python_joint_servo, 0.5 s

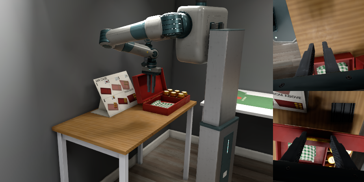R joints 82 39 -95 74 -93 78 24, 713 -325 287, 0 0 -100, 19 -98 0, 60. L joints 80 11 -112 117 -111 74 30, 411 -17 218, 0 0 -100, 99 17 0, 21. Torso joints 936. Base. Camera -737 1334 700, 67 -70 -26, -72 -69 1
right.servo_j([1.433, 0.681, -1.664, 1.283, -1.630, 1.370, 0.420])
right.gripper.move(0.060)
left.servo_j([1.395, 0.201, -1.957, 2.037, -1.930, 1.284, 0.525])
left.gripper.move(0.021)
torso.move(0.936)
base.move(0.000, 0.000, 0.000)

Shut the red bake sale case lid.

right.servo_j([1.469, 0.798, -1.698, 1.512, -1.636, 1.369, 0.532])
right.gripper.move(0.052)
left.servo_j([1.400, 0.202, -1.953, 2.046, -1.927, 1.288, 0.531])
torso.move(0.932)
